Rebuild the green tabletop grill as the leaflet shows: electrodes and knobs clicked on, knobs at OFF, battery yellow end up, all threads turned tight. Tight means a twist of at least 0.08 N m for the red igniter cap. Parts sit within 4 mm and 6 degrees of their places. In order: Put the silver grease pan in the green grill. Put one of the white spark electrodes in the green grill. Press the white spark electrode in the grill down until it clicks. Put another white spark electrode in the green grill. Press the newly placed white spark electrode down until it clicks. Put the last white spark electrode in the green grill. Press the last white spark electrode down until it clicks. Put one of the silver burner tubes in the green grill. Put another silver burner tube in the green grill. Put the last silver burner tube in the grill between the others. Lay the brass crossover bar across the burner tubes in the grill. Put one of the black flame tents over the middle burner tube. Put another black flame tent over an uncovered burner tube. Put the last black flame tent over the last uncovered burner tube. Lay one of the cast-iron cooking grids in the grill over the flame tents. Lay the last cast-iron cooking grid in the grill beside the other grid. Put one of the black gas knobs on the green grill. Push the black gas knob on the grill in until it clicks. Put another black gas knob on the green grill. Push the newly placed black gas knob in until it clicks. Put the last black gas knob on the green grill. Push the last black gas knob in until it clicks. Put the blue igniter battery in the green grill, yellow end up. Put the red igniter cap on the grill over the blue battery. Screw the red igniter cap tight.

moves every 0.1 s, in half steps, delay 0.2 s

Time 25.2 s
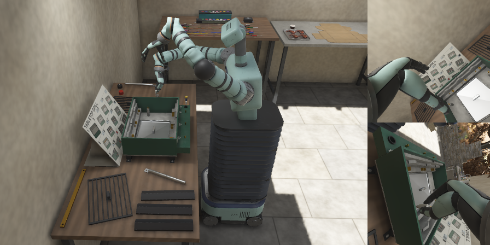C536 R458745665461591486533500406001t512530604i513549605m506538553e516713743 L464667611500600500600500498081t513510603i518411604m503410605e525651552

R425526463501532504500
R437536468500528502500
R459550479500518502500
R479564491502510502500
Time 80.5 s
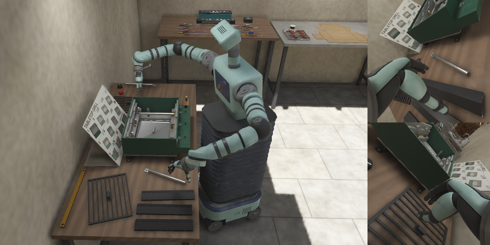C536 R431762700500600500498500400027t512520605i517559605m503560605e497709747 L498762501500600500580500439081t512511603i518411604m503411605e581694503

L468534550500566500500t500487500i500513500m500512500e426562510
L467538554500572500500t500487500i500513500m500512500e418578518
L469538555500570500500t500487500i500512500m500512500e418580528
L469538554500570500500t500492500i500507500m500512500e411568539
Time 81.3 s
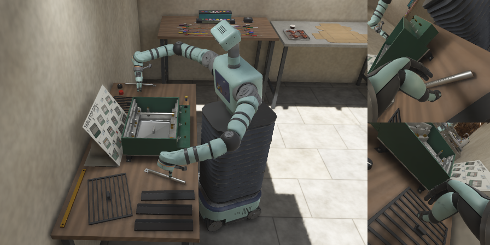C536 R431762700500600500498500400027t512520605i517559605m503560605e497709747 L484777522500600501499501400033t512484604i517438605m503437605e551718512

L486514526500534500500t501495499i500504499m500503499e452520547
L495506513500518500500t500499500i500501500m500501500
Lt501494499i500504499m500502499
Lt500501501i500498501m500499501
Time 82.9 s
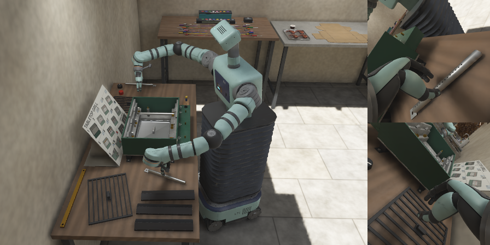C536 R431762700500600500498500400027t512520605i517559605m503560605e497709747 L479785530500600500459500409027t513481605i517441606m503441606e535725524

L504514501500500502500
L504502501
hold
hold
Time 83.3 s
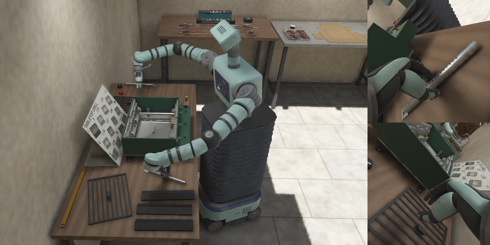C536 R430762700500600500498500400027t512520605i517559605m503560605e497709747 L479791531500600500459500409027t513481605i517441606m503441606e534728527

Lt500497500i500505500m500504500
Lt500494500i500507500m500506500
Li500507500
Lt500495500i500507500m500506500
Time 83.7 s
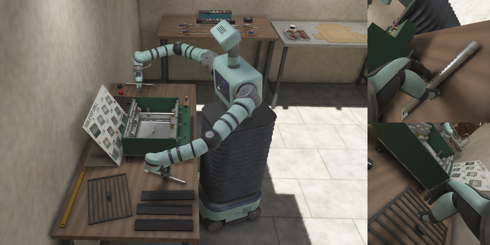C536 R431762700500600500498500400027t512520605i517559605m503560605e497709747 L479791531500600500459500409024t513480605i517443606m503442606e534728527

Lt500495500i500507500m500506500
Lt500500499i500502499m500506499
Lt500496499i500504499m500501499
Lt501489497i500507497m500502498
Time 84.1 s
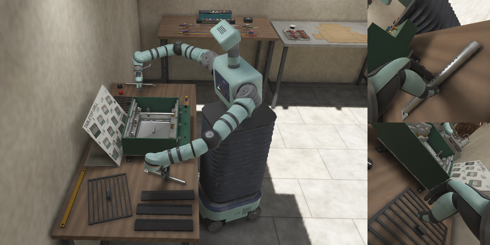C536 R431762700500600500498500400027t512520605i517559605m503560605e497709747 L479791531500600500459500409015t513476605i518449607m503449606e534728527

Lt501483495i500510497m500502498
Lm500504498
L504492501i499510496
L504474501m501505498
L501452504500498500500t502486496
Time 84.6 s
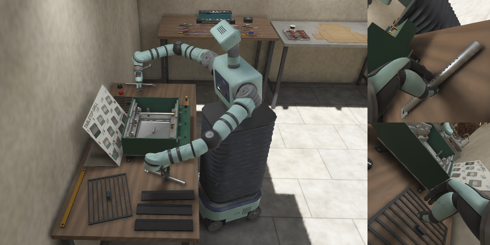C536 R431762700500600500498500400027t512520605i517559605m503560605e497709747 L479791531500600500459500409013t512475604i518450606m503448605e534728527

L496428518500496500500
L490410533500494500500
L487402540500492500500
L486398542500490500500
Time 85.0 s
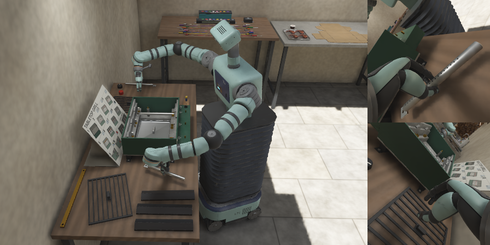C536 R431762700500600500498500400027t512520605i517559605m503560605e497709747 L478782532500600500460500408013t512475604i518450606m504449605e536724523

L486398544502490500500
L483400549502488500500
L478410561502486498500
L475426574502484498500e473462520
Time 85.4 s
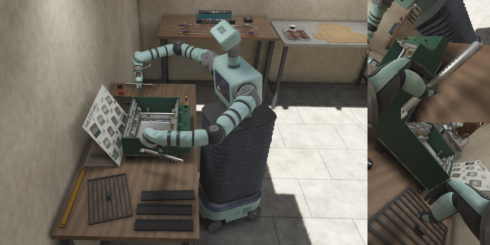C536 R431762700500600500498500400027t512520605i517559605m503560605e497709747 L474761541499600499467499406013t512475604i518450606m504449605e536714520

L468452587500480500500
L464476596500478500500t503485496
L463496598502478500500
L464510594502478502500
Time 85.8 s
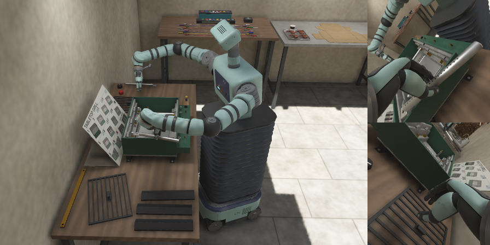C536 R431762700500600500498500400027t512520605i517559605m503560605e497709747 L468745557500600499479499402013t512475604i518450606m504449605e532706524

L472524578502482502500
L480534559502486502500
L490542533
L498542508
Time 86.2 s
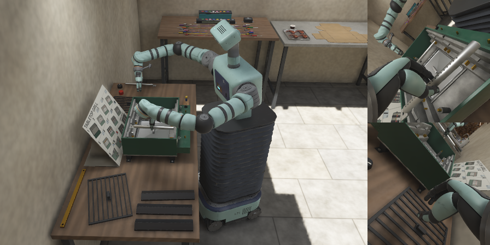C536 R430762701500600500498500400027t512520605i517559605m503560605e497709747 L460747578500600500494500400013t513475605i518450606m504449605e525709532

L502526498
hold
hold
hold
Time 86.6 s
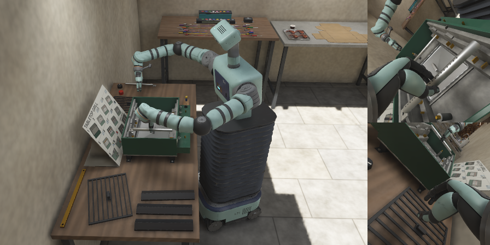C536 R431762700500600500498500400027t512520605i517559605m503560605e497709747 L458755582500600500498500400013t513475605i518450606m504449605e523714534

L502520500498498500500
L502544502498498498500e493518513
L502554502
L502552498
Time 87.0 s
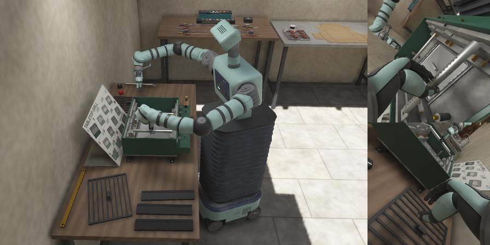C536 R431762701500600500498500400027t512520605i517559605m503560605e497709747 L458759582500600499498499400013t513475605i518450606m504449605e523715534

L504538499
L504526499
L504518499
L504514499
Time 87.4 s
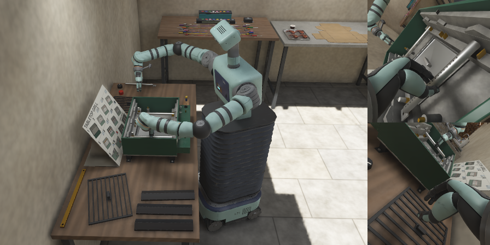C536 R430762700500600500498500400027t512520605i517559605m503560605e497709747 L458769582501600499498499400013t513475605i518450606m504449605e523720536

L502508498
hold
hold
R501500513500518500500 Lt501489497i500508498m500503499
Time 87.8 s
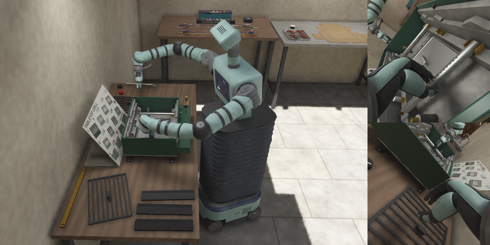C536 R431762701500600500498500400027t512520605i517559605m503560605e497709747 L458773582501600499498499400013t513475605i518450606m504449605e524722537

R498506526500538500500 Lt500496499i500503499m500501500
R497508540500554500500 L504496501t500501500i500499500m500499500
R495510548500564500500 L504494501t500501500m500499500
R496510552500568502500 L504476499t500502500i500498500m500498500
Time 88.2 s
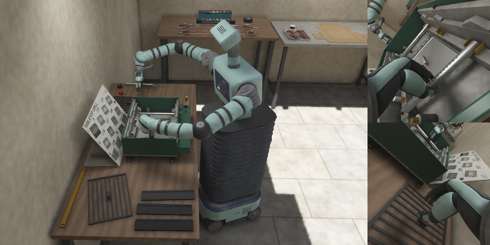C536 R430763704500600500479500402027t512520605i517559605m503560605e500708750 L458773582501600499498499400014t513475605i518449606m504449605e523722537

R496510552502570502500 L503456497t500502500i500498500m500497500
R497512551502570500500 L503440486500496500500t500505500i500493500m500494500
R495512550500570500500 L505430477500490500500t500504500
R494512552500570502500 L507422463500486500500t500502500
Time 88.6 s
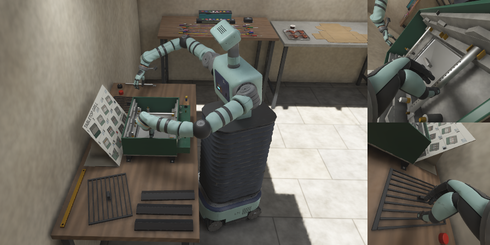C536 R428767716500600500432500426027t512520605i517559605m503560605e508700756 L458767582501600499499499400019t513478605i518447606m504446605e524720536

R494512552500570502500 L508420448500482500500
R495510550500570500500 L507428432500474500500e530456460
R495512550502570500500 L510446418500468500500e537464455
R494512552502572500500 L511476408502464500500e543484456
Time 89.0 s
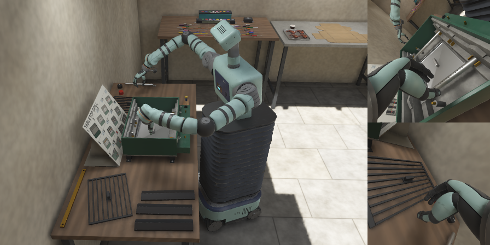C536 R427770728500600499404500471027t512520605i517559605m503560605e511694757 L459750573500600499511499401027t513481605i518441606m504441605e527711529

R494512554502572500500 L510506402502462500500e546500461
R494512554502572500500 L510528402500464500500
R494512554502572500500 L511544408500466500500
R494512554502572500500 L511552416500468502500
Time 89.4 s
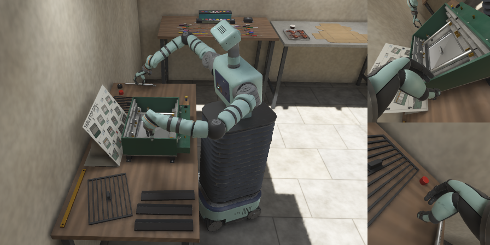C536 R425773738500600500401500517027t512520605i517559605m503560605e511695757 L460747555500600500535500406027t513481605i518441606m504441605e537707519

R494512554502572500500 L509552424500470502500
R494514552502572500500 L507540442498478500500
R496514552502572498500 L506526463498486500500
R496514552500572498500e458538470 L504512480500492500500
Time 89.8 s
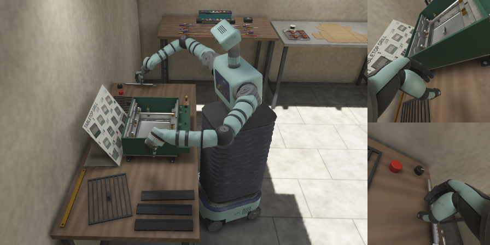C536 R423777751499600499429500570027t512520605i517559605m503560605e507701755 L462759535500600500558500419027t513481605i518441606m504441605e546712514

R496514552500570498500
R495512550502568498500
R496512546502564500500
R498512534500550500500
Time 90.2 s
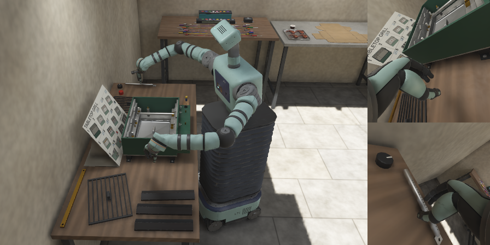C536 R422781763500600499474501597027t512520605i517559605m503560605e500709750 L463762531500600500562500422027t513481605i518441606m504441605e548713513

R501510521500534498500
R502504509502518498500
hold
hold
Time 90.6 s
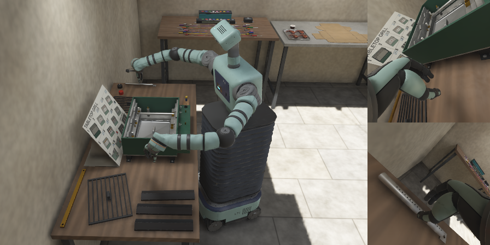C536 R421784770500600500507500600027t512520605i517559605m503560605e492717741 L462762531500600500562500422027t513481605i518441606m504441605e548713513

hold
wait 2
R505496495
hold
hold
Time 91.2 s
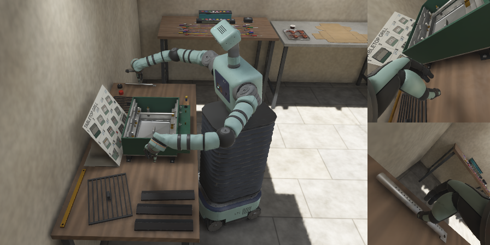C536 R421784770500600501508499600027t512520605i517559605m503560605e491717740 L463762531500600500562500422027t513481605i518441606m504441605e548713513

hold
R502510500
R502526500498500500500
R504532501
